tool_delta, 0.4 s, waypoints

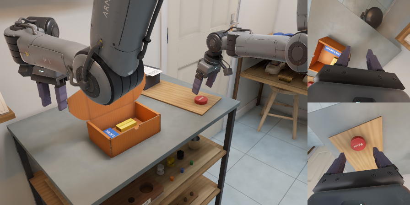R 195 444 938, -17 97 19, -74 0 -68, 83. L -299 352 647, -4 100 -4, -92 -2 40, 50. Base. Camera 522, -1 48 88, 100 2 0

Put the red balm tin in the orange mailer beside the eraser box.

R514500552 L500500500 B500500500
